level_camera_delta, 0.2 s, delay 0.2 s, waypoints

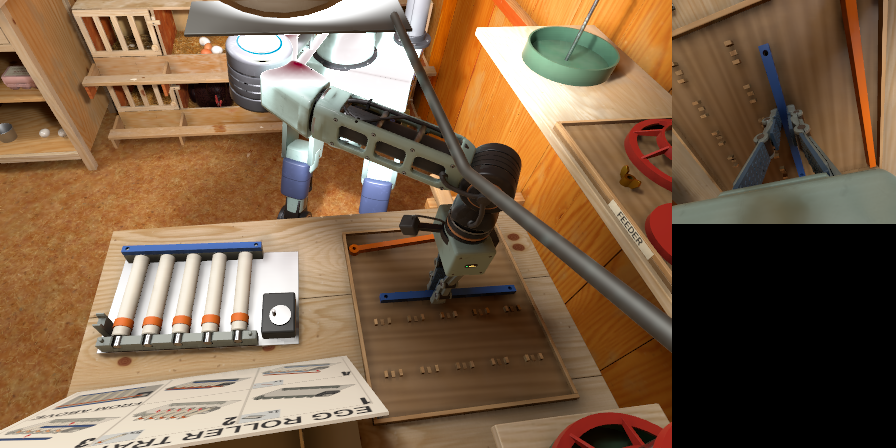R 206 629 356, 0 100 0, -9 0 100, 13. Base. Camera 662, 3 78 62, 100 -4 0

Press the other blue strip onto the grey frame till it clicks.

R497476500500499500487 B500500500
